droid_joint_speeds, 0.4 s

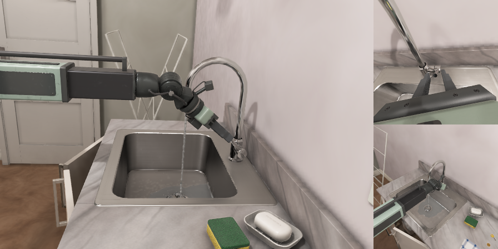R joints 92 155 15 -42 -21, 57 -866 1032, 14 -75 -65, -98 -20 2, 34. Torso joints 697. Camera -833 -579 1375, 93 -16 -32, -15 -99 7

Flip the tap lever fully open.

[0.02, -0.060, 0.11, 0.14, -0.14, 0.69, 0.000]
